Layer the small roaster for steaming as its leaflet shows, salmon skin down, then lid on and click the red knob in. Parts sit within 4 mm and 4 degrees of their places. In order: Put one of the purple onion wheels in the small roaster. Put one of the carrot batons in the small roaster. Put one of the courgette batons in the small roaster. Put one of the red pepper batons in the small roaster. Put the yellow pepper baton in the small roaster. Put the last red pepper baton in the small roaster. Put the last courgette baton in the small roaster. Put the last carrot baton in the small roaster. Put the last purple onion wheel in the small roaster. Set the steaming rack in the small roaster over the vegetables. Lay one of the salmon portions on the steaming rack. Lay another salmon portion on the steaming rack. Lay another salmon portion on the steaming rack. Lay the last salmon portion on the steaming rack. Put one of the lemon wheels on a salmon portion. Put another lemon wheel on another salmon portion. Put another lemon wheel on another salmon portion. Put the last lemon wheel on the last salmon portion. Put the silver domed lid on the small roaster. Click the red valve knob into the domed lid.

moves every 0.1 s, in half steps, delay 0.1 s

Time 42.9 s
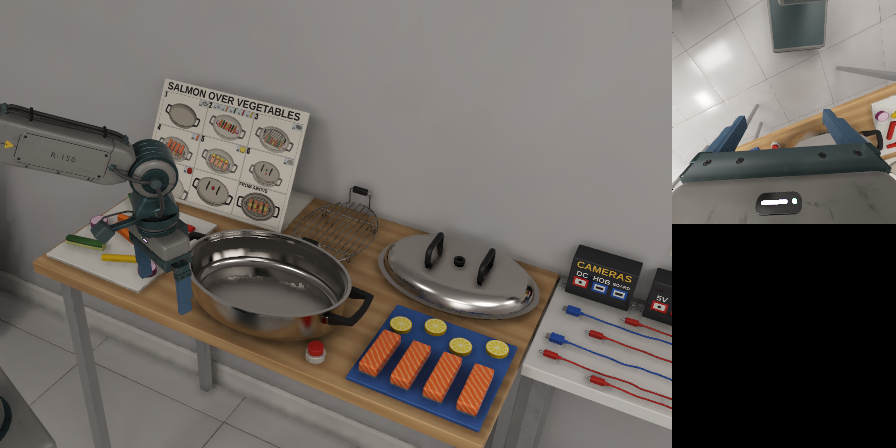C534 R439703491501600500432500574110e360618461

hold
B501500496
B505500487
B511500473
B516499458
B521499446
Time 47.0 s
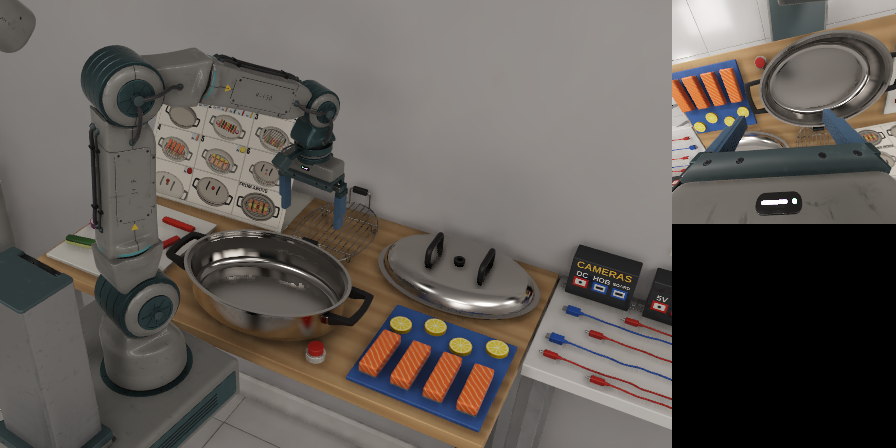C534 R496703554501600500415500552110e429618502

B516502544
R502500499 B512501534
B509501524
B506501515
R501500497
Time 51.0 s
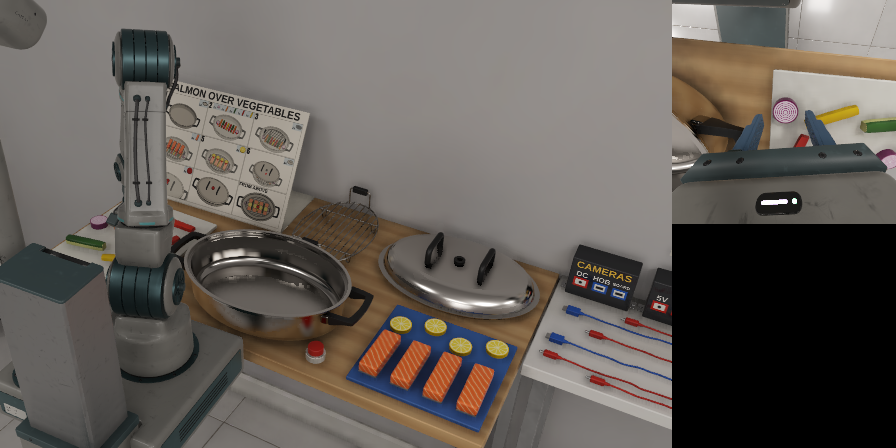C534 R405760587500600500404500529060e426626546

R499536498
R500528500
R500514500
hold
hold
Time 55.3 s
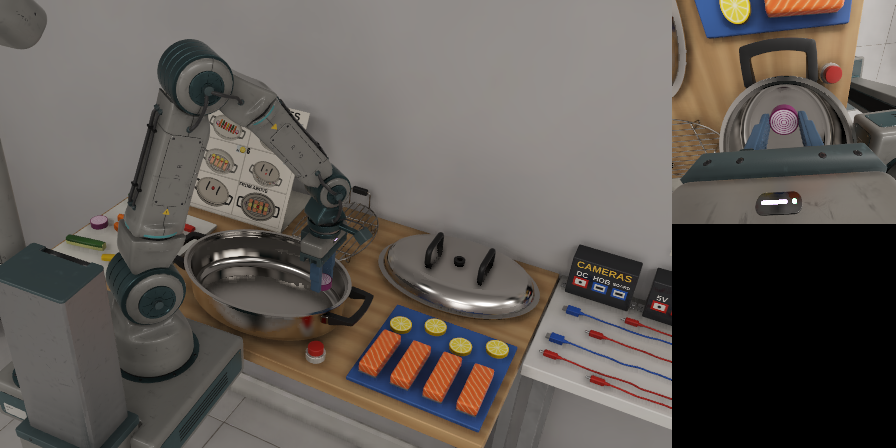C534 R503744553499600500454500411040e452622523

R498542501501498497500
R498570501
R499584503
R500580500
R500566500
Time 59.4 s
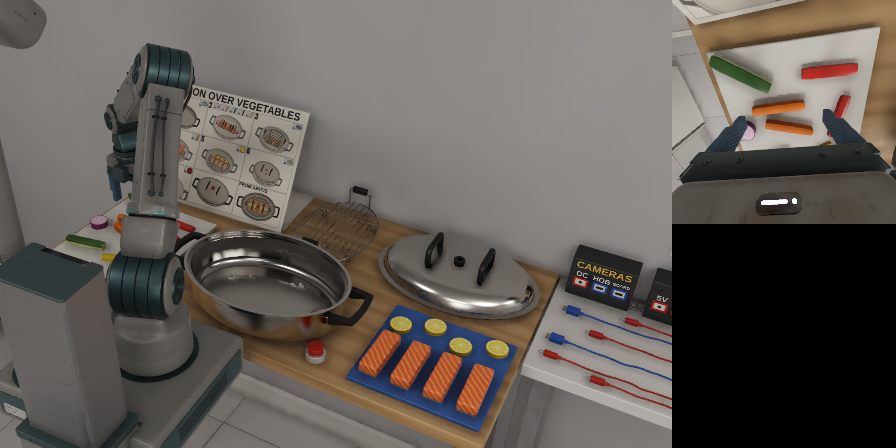C534 R389754632501600499588499452110e428643572

hold
R500500500500500500500
hold
hold
hold
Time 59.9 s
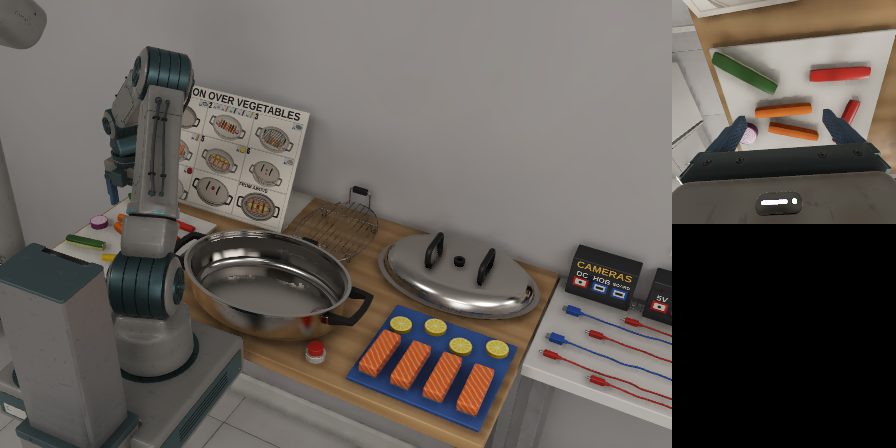C534 R388756633501600500589499454110e427645575

hold
R499512498500498500500
R497524497
R496538495
R498540496
R501536497
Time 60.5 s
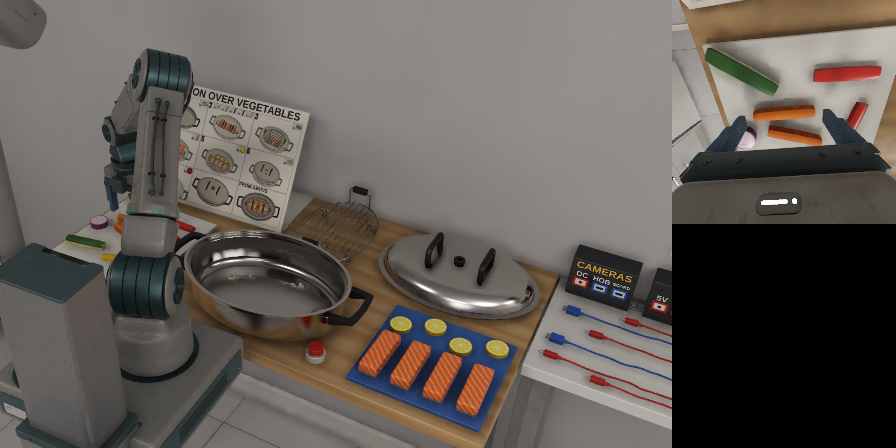C534 R387762632501600500589499455110e426647577

R502526499
R500516500
R500506500501498502500
hold
R502498499500500500480
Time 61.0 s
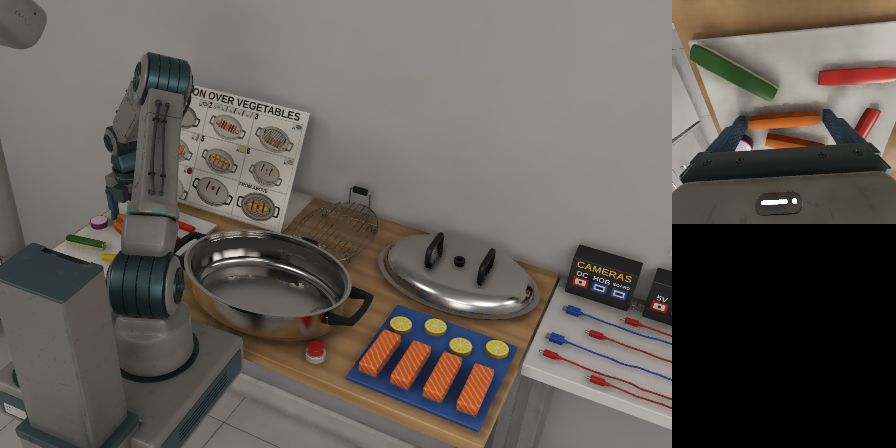C534 R387767632500600500590500456110e426650579

hold
hold
hold
hold
hold
R499478498
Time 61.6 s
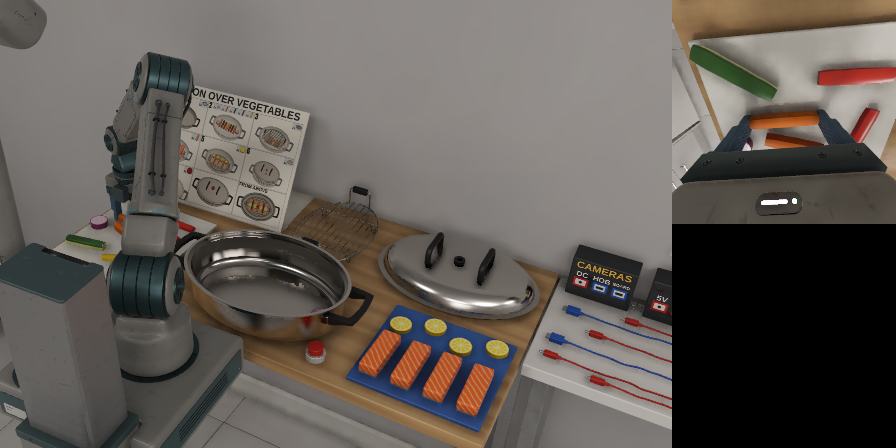C534 R387766632500600500589500455093e426650579

R505454496500502500500
R521428484500514500500
R545422468500526500500
R564426453500534500500
R581442441500538500500
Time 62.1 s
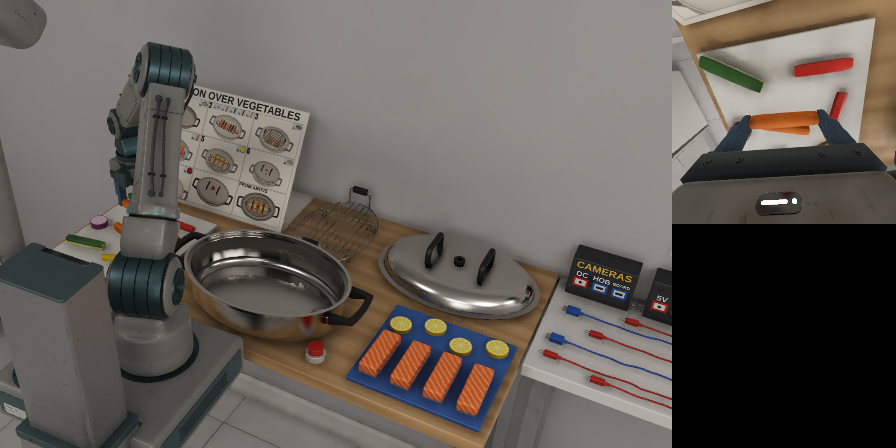C534 R393752628500600501584500445093e429641571

R591458434498540501500
R594470433498540501500
R595478430498540501500
R595484430499540498500
R597488429499540498500
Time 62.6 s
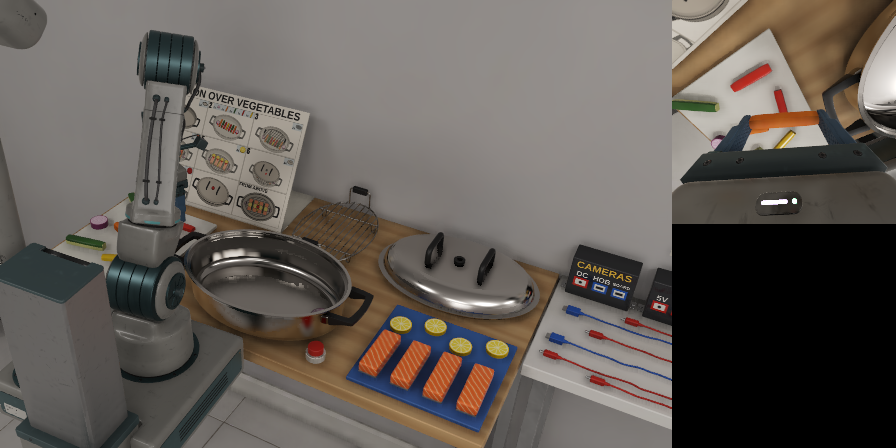C534 R416744612499600500560501420093e436628550

R598492431500540500500
R597494429498540501500
R597496429498540501500
R595498430499540498500
R595500430499540498500
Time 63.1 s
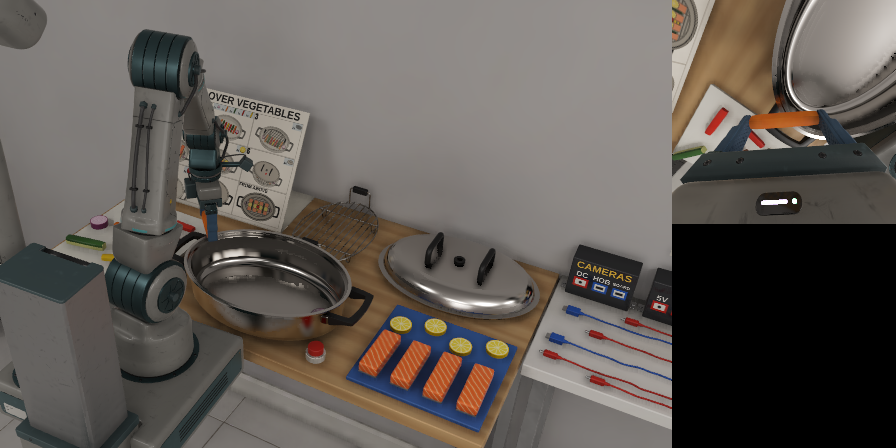C534 R441742594499600500528500404093e437622534

R595500430499540498500
R597500429498540501500
R597502429498540501500
R597502429500540500500
R596502432499540498500
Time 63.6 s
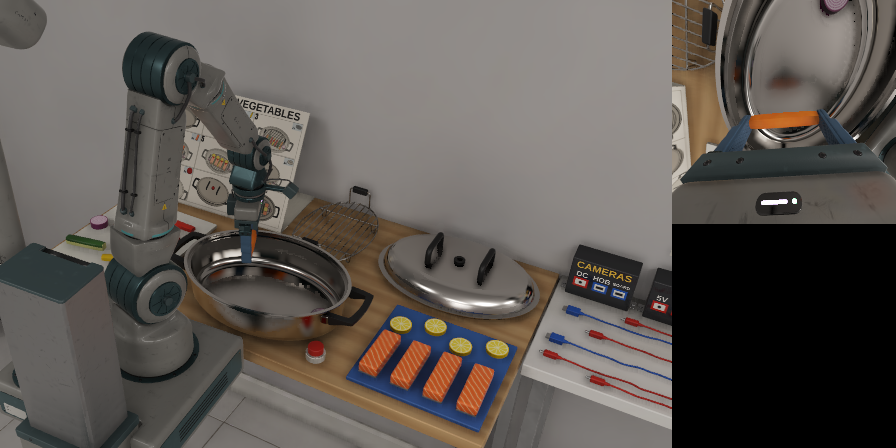C534 R466742577499600500493500400093e439620524

R595502430499538498500
R594504431499536498500
R589506435499534498500
R573508449499528498500
R551510463497520499500
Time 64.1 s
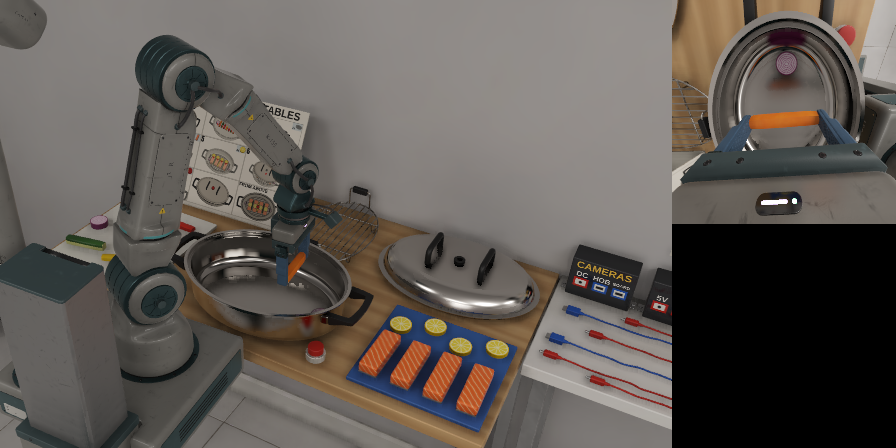C534 R490743560500600500461500408093e444620521

R527508481500510500500
R510502493500504500500
R502500499
hold
hold
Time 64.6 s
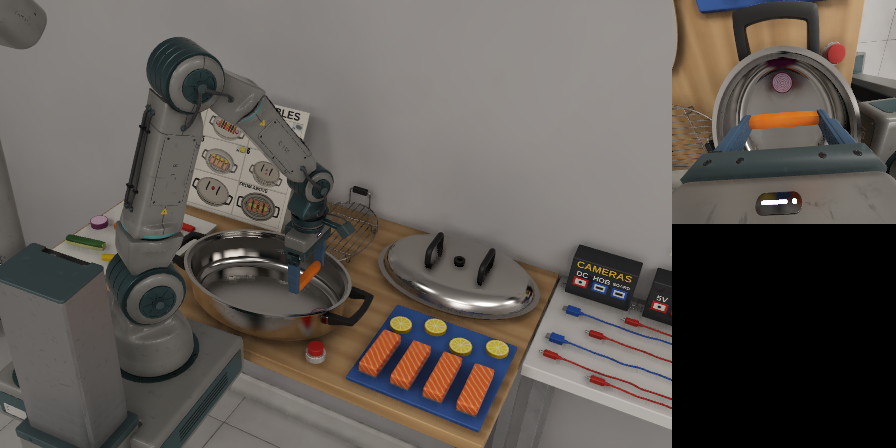C534 R495745557500600500455500411093e448621522

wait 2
R500520500
R500542500
R500568500
R500580500499500498500
R499578498e555530548
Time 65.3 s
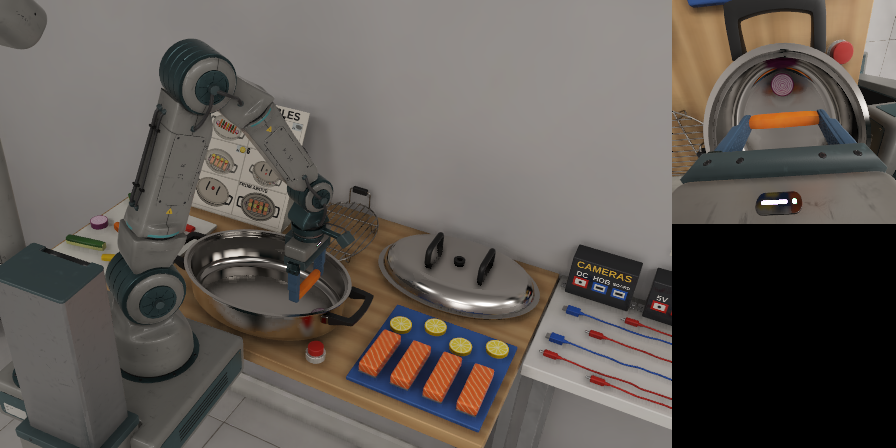C534 R496752557499600500455500411093e454623526

R500564500
R500546500
R499530498500500500513
R499514498
R500504500
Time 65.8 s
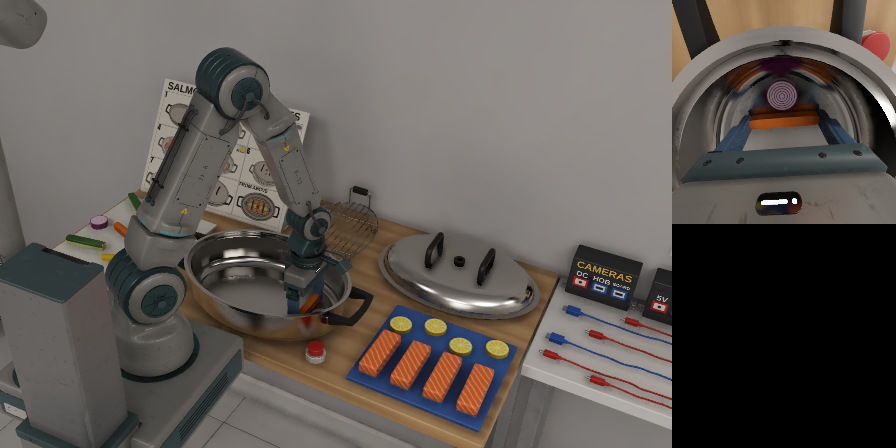C534 R496767557500600500455500411098e465630534

hold
hold
hold
R500478500
R497454503500498500500
R486430513500494500500
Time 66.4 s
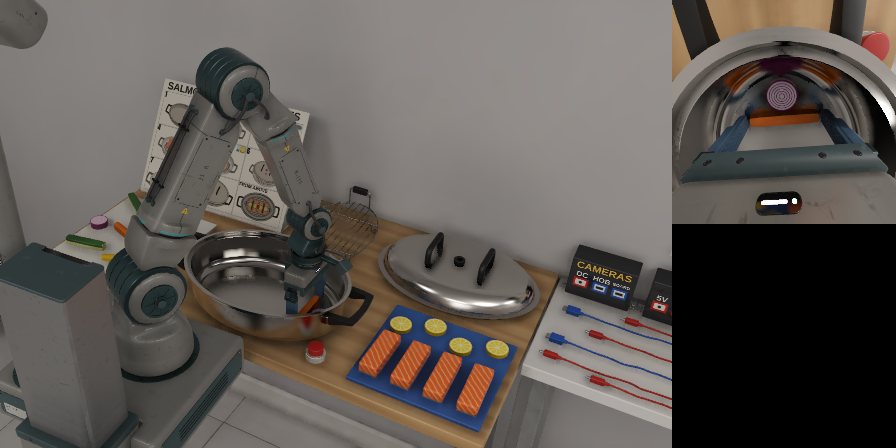C534 R496765557500600500455500411106e464629534

R470418527500488500500
R450424545500484500500
R433438559500482500500
R421458572501480502500
R418470575501478502500
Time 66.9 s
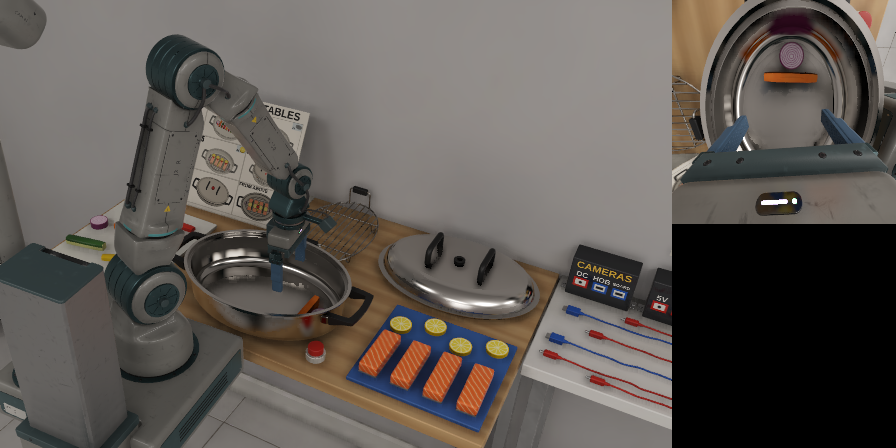C534 R484748567500600500466500406106e447622526

R416480576500478500500
R414486577500480500500
R412492578500480500500
R412496578501478502500
R412498578501478502500
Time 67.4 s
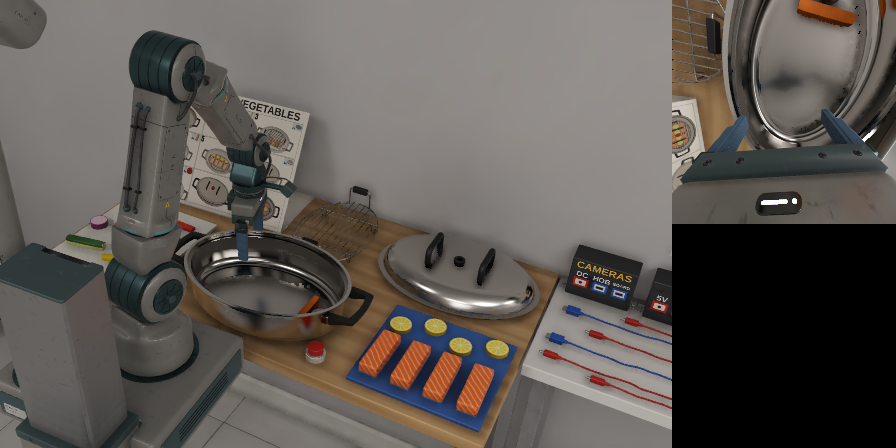C534 R462743586501600500484500401106e440621529

R414500577501478502500
R412500578500478500500
R412502578500478500500
R412502578500478500500
R414504577501480502503
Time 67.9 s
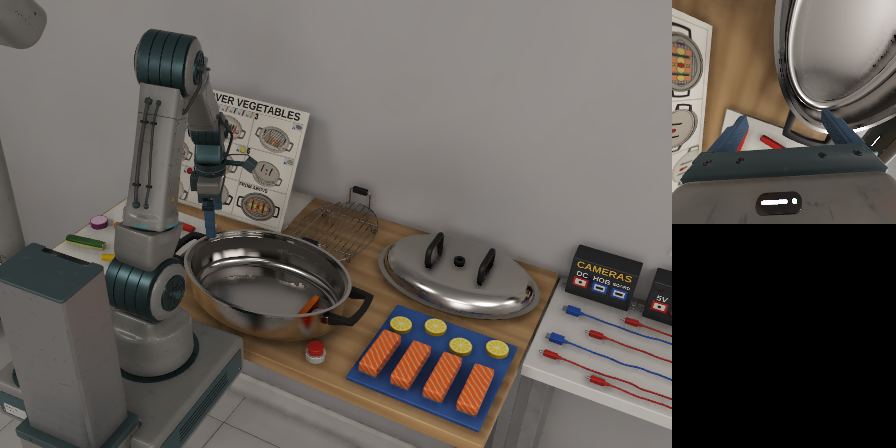C534 R439743605501600499504499400106e438624540

R414504577501480502500
R414504577503478501500
R411506576502478499500
R411508576500478500500
R412510578500480500500
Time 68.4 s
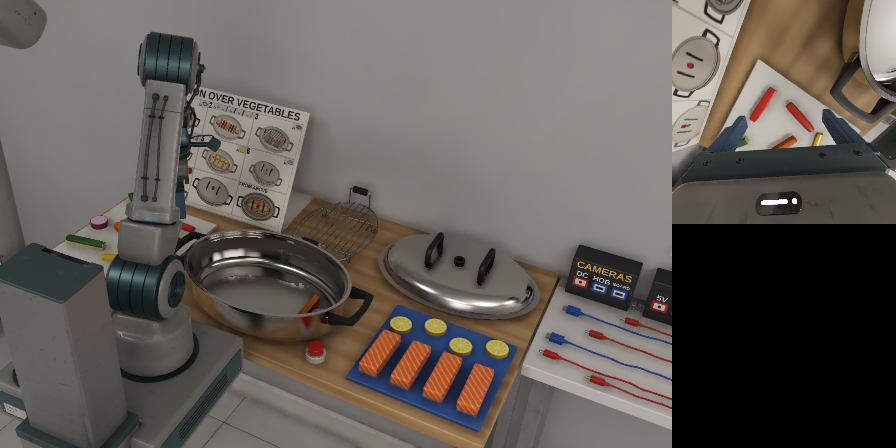C534 R416744624501600500522500403109e435631556

R415512579501480502500
R414514577501480502500
R413518575500478500500
R417526573502480499500
R424534565503482501500
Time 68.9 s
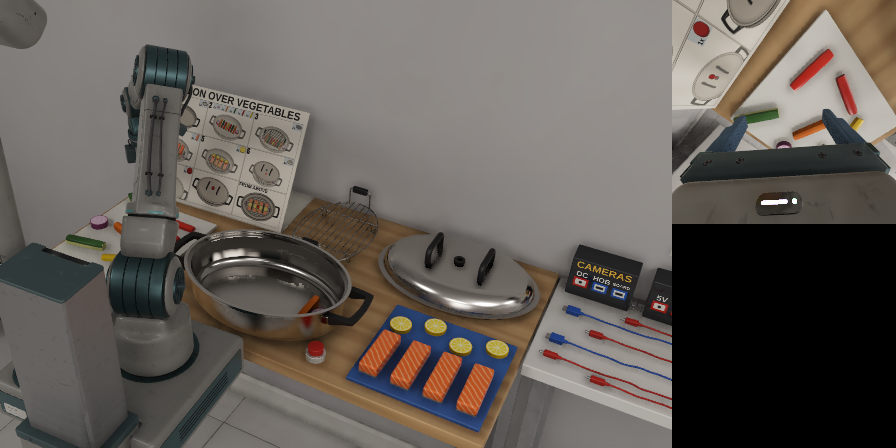C534 R394748643500600499540499408109e427643573

R446538549503486501500
R467538528500490500500
R486524513502494499500
hold
hold
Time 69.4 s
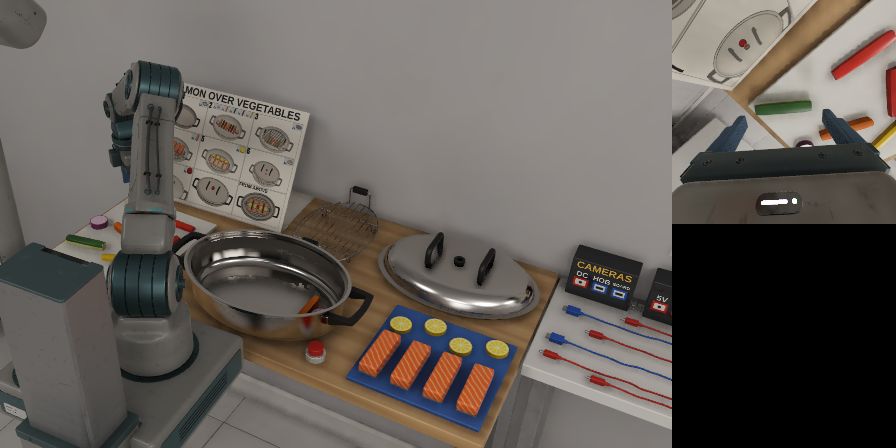C534 R383756652501600500549500413109e420656584

hold
hold
R501514502
R501528502499500503500
R501540502
R503542501
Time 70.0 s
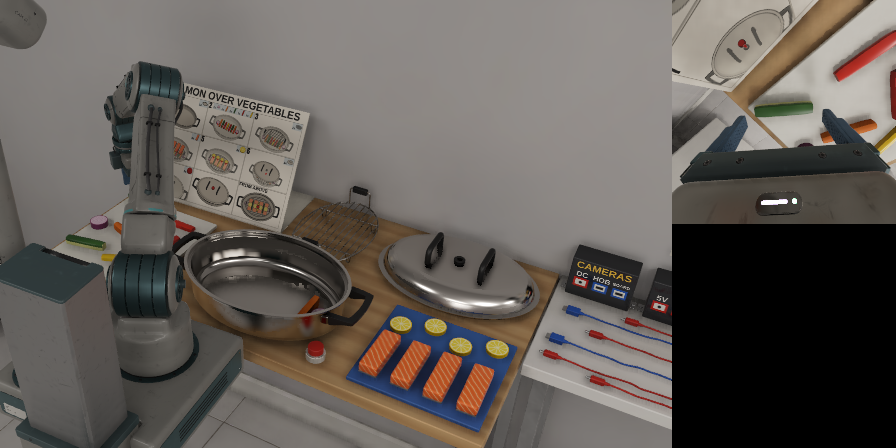C534 R383758652500600500549500413109e420657585

R502538499
R500530500
R500516500
hold
hold
